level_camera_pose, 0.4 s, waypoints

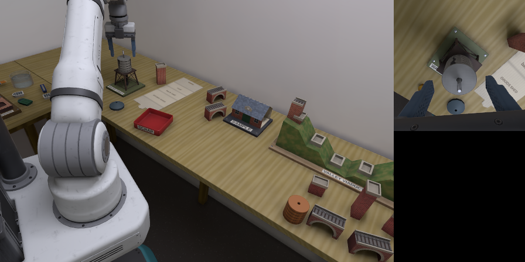R -277 470 1073, 1 100 -1, 100 -1 10, 76. Base. Camera 1430, 4 63 78, 100 -6 0
R431618518501600499600499510076 B500500500

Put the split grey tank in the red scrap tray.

R431627519501600500600499509076
